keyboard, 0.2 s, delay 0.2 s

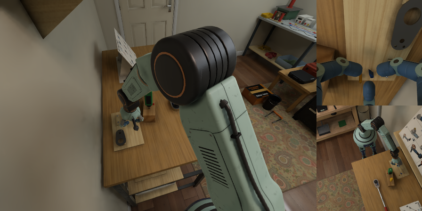R -149 609 441, -17 96 22, -98 -19 10, 24, tips 0 -20 133, 18 10 132, -17 10 133. Base. Head -16 48. Camera 702, 0 74 67, 100 0 0

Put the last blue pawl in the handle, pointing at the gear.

> a16 f10 w37 k5 q1 l5
